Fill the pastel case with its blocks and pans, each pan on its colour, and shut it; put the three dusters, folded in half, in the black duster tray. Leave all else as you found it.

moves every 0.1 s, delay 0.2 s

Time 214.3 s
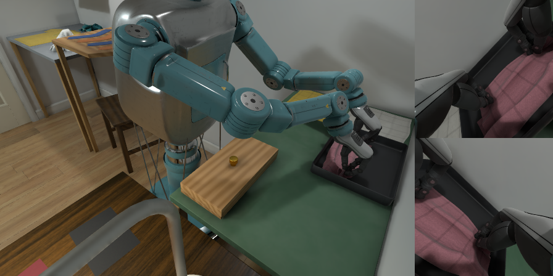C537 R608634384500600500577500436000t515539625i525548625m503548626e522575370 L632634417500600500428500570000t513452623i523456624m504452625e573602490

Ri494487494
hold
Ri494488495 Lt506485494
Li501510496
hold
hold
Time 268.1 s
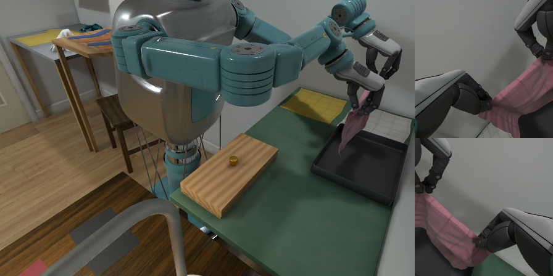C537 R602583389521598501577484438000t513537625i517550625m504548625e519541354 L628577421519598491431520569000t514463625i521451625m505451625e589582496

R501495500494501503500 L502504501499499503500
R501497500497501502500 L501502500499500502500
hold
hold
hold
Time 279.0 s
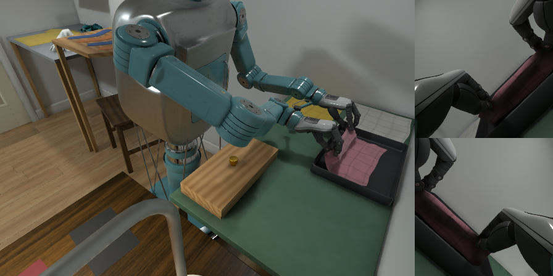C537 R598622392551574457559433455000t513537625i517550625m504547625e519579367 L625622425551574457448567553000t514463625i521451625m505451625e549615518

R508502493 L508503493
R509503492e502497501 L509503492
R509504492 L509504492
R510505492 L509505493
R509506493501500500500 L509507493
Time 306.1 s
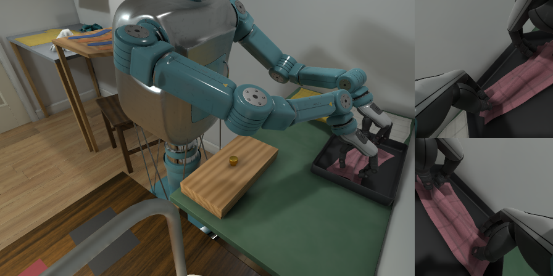C537 R610632383501600499579499439038t515521624i521573625m504573625e523573370 L640629411513598489434517573000t513462626i517449626m505449625e578597494

L505501493496503495500
L506502493498503496500
L506503493499503497500
L505503494499503498500
L504502495500502499500
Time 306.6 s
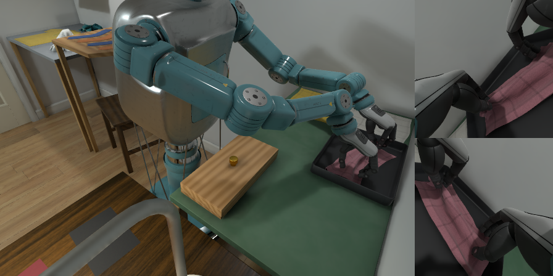C537 R610632383501600499579499439038t515521624i521573625m504573625e523573370 L643630407521596483441526576000t513463626i517449626m505449625e578597493

L503501497
L502501498500501500500
hold
hold
hold
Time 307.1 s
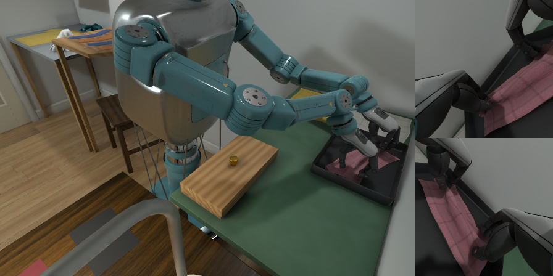C537 R610632383501600499579499439038t515521624i521573625m504573625e523573370 L644631406521596482443527578000t513463626i517449626m505449625e579596492

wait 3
L500500500501500501500
L500501500502500502500
L501501499503501504500
L501501498505501506500
L502501497507501507500
L502502497507501508500
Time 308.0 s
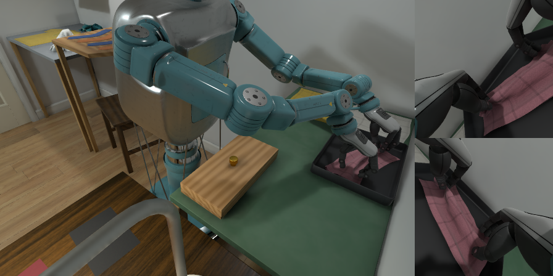C537 R610632383501600499579499439038t515521624i521573625m504573625e523573370 L644631406515598487442520579000t513462626i517449626m505449625e581594489

L502502498507501508500
L501501499506502507500
L501500500504501505500
L500500499502500503500
hold
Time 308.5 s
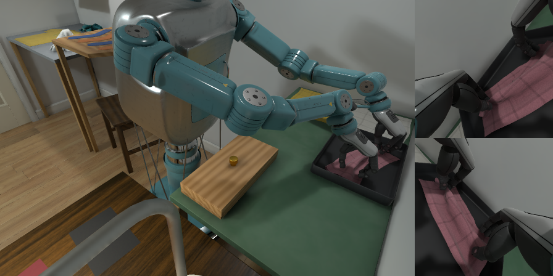C537 R610632383501600499579499439038t515521624i521573625m504573625e523573370 L645632405503600498442503582000t513462626i517449626m505449625e584587481

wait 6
Lt503479492i503513495m500503497
Lt502496497i503500499m499492500
Lt501513499i502482501m499480501
Lt500519499i501479501m500483500
Lt500520500i501478499m500484500
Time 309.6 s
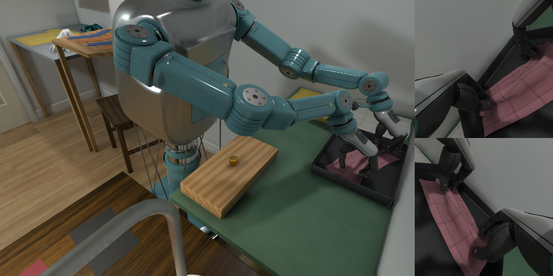C537 R610632383501600499579499439038t515521624i521573625m504573625e523573370 L645632405502600499442502582001t515462625i520448626m504445625e584586480

Lt500511500i501489499
Lt500503500i500496499
hold
hold
hold
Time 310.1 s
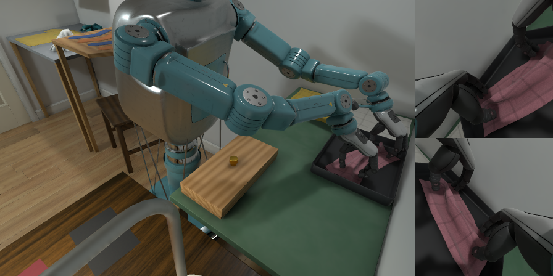C537 R610632383501600499579499439038t515521624i521573625m504573625e523573370 L645632405502600499442502582040t515481625i521426625m504426625e584586480

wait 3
L500500501
hold
L500500501
L499500501
L499499501
hold
L500499501
hold
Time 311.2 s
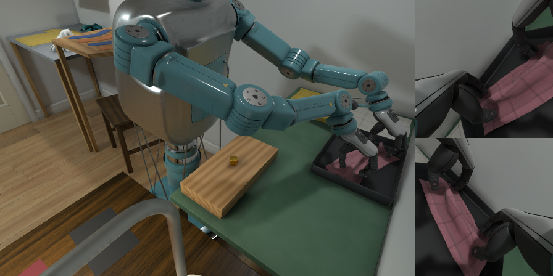C537 R610632383501600499579499439038t515521624i521573625m504573625e523573370 L644632406502600499442502582040t515481625i521426625m504426625e584587481

L499500501
hold
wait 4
L499500501t500495500i500503500m500504500
L498500502t500489500i500509500m500509500
L498500503t500493500i500512500m500511500
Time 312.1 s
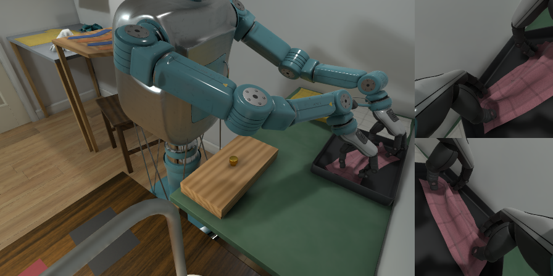C537 R610632383501600499579499439038t515521624i521573625m504573625e523573370 L644632406502600499442502582040t515481625i521426625m504426625e584587482

L498500503t500494500i500505500m500505500
L498501503t500498500i500502500m500502500
L498501503t501494498i500503499m500501499
L498500503t500498500i500503500m500503500
L498500503t500496499i500503499m500502499
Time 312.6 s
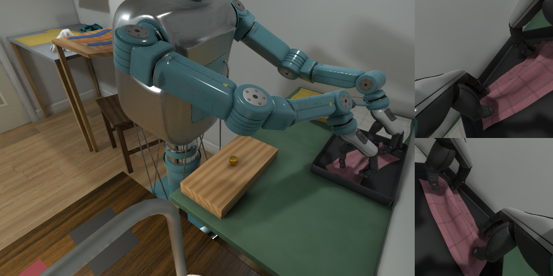C537 R610632383501600499579499439038t515521624i521573625m504573625e523573370 L643632407502600499442502582021t515471625i521435625m504435626e583588484

L499501502t501490497i500506498m500504499
Lt500499500i500501500m500501500
L500502500t500494498i500504499m500502499
L500502500t499506502i500497502m500499501
Li500497501
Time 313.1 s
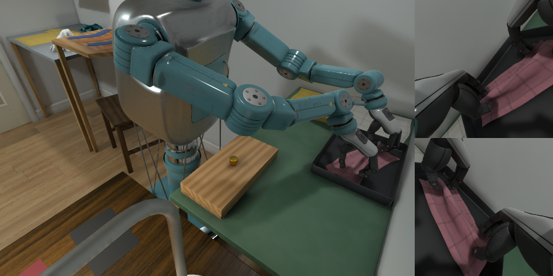C537 R610632383501600499579499439038t515521624i521573625m504573625e523573370 L642632408502600499442502582010t516464623i521440624m504439625e583589485

hold
hold
hold
hold
R500502500t500505500i500495500m500495500 Lt500495500i500505500m500505500
R500504500
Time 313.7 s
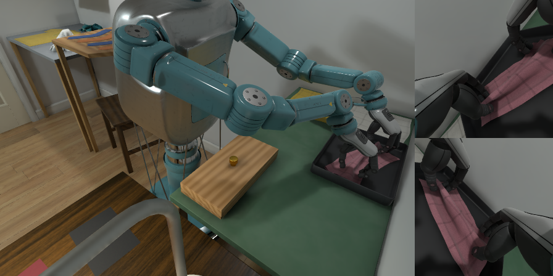C537 R610632383501600499579499439038t515521624i521573625m504573625e523573370 L642632408502600499442502582016t515469624i521438625m504438625e583589485

R500504500t500505500i500495500 L500499500t500495500i500505500m500505500
Rt500504500i500495500m500495500 Lt500495500i500506500m500506500
Rt500504500i500495500m500495500 Lt500496500i500505500m500505500
Rt500504500i500495500 Lt500496500i500506500m500506500
Rt500504500i500495500m500495500 Lt500495500i500506499m500506500
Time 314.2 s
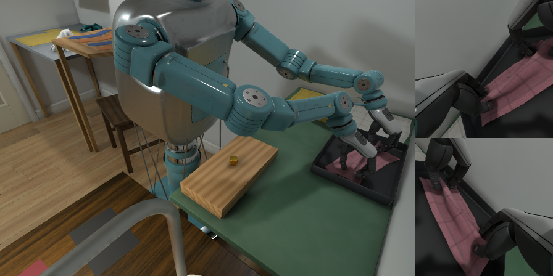C537 R610633383501600499579499439023t515527624i521565625m504566625e523573371 L642632408502600499442502582001t515462624i521445626m504446626e583589485

Rt500504500i500495500m500495500 Lt500494500i500507499m500506500
Rt500504500i500495500m500495500 Li500507498m500505499
Rt500504500i500494500m500495500 Lt501489496i499508497m501504497
Rt500504500i500494500m500495500 Lt502480493i498513495m501507496
Rt499504500i500494500m500495500 Lt503473489i498516493m501509495
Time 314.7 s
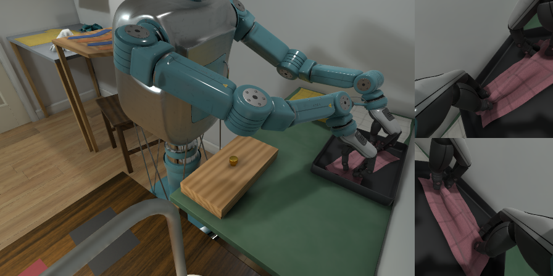C537 R610633383501600499579499439010t516533624i521558626m504559625e523573371 L642632408502600499442502582000t514463626i522449626m504451626e583589485

Rt499504500i500494499m500495500 Lt503473490
Rt500504500i500494499m500495500
Rt500505500i500494499m500495500
Rt500505500m500495500
Rt500507500m500495500
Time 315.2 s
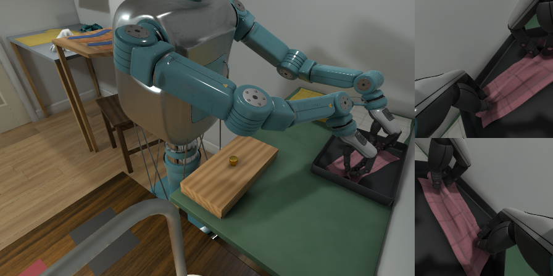C537 R610633383501600499579499439000t515537625i521551626m504551625e523573371 L642632408502600499442502582000t512462626i517449626m504451626e583589485

Rt500507498i500495498m500498499
Rt501516495i499490496m501496498
Rt502523491i498485494m501493496
Rt503525490i498485493
hold
hold
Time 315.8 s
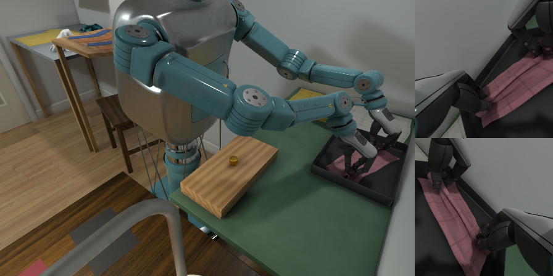C537 R610633383501600499579499439000t515538626i522548625m504548625e523573371 L642632408502600499442502582000t512462626i517449626m504451626e583589485

hold
hold
hold
hold
hold
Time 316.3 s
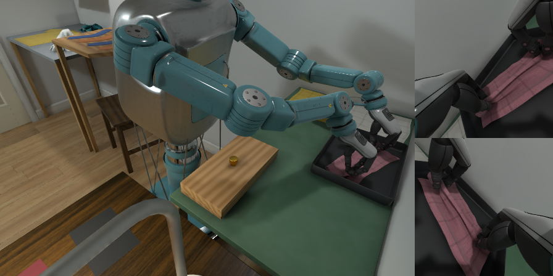C537 R610633383501600499579499439000t514538625i520550625m504547625e523573371 L642632408502600499442502582000t512462626i517449626m504451626e583589485

hold
R500499500 L499499500
R499497500 L498498501
R499494500499500499500 L497495502500499499500
R498491500499500498500 L497492503499497499500
R498488500498500497500 L496489505498496498500
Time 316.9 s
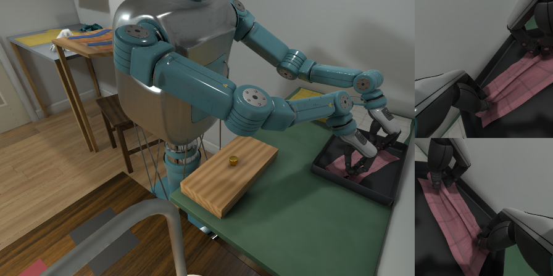C537 R610632383501600498579498439000t514538625i520549625m504547625e523573370 L642631409502600499442502581000t512462626i517449626m504451626e583590486

R497487501498500498500 L494488505498496498500
R497485501498500498500 L493487506498496498500
R496485502498500498500 L493485506498496498500
R497485502498500498500 L492485507498497498500
R497485502498500498500 L493485507498497498500
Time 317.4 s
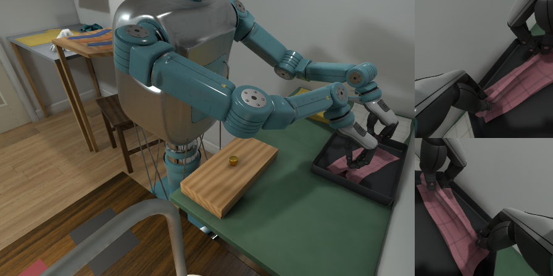C537 R608625384506600495579492439000t515539625i520551626m504547625e522571366 L639624411506600495436508577000t512462626i517449626m504451626e582592492

R497485503498500497500 L492486507498496498500
R497485503498500497500e500492495 L493486507497496498500
R497486503498500498500e501491496 L493486507497496498500
R497487502498500498500 L494487507498497498500
R497490501 L494490506499498499500
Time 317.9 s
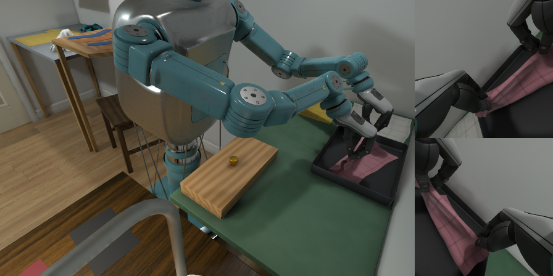C537 R607617385511599491578486439000t515539625i520551626m504547625e521568363 L635616415511599491432514572000t512462626i517449626m504451626e581594498

R498492501499500499500 L496492504499498499500
R499494501 L497494502
R500496501 L499496502500499500500
L500498501
hold
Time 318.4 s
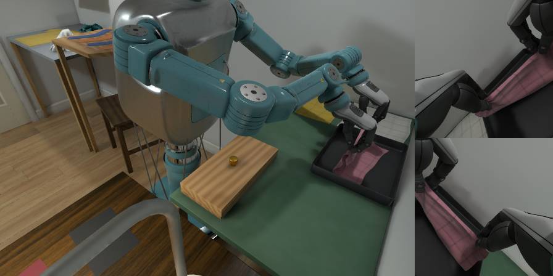C537 R606613385513599489578483439000t515539625i520550626m504547625e521567362 L633613417513599490430516569000t512462626i517449626m504451626e581594501

hold
hold
hold
hold
hold
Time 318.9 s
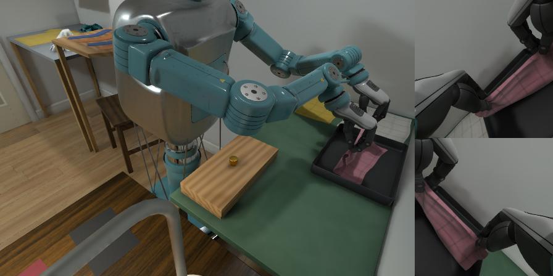C537 R606613386513599489578483439000t515539625i520550626m504547625e521567362 L633612417513599490429516569000t512462626i517449626m504451626e581594501

hold
hold
hold
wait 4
R500495500499500499500e496508504 L500495500e499496501
R499486500e492514511 L499486500499500499500e496490499
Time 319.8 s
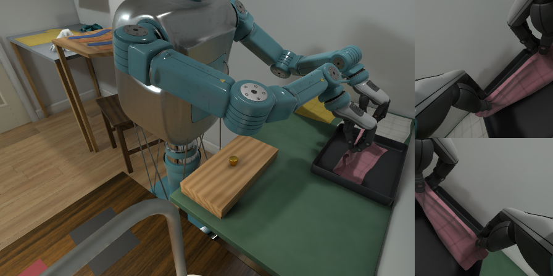C537 R606613386513599489578483439000t515539625i520550626m504547625e521567362 L633612417513599490429516569000t512462626i517449626m504451626e581594501

R499478501e489512517 L499477500e493484496
R499474500e490507521 L499474501e493480494
R500475500e491503523 L500475501e493479494
R500479499e491501524 L500479500e493480494
R500486499e491499525 L500485500e492482495
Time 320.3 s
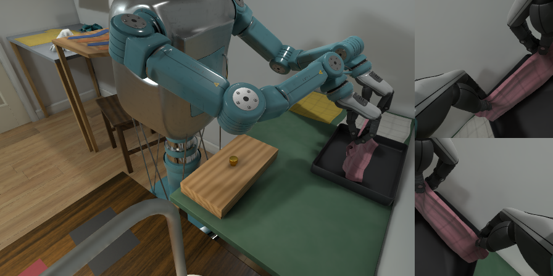C537 R606602386513598489578483439000t515539625i520550626m504547625e517571371 L633602417514598489430518569000t512462626i517449626m504451626e578586499

R500495500500500500500e492503524 L501494500e492488495
Re495505515
hold
hold
L500498500500500500500
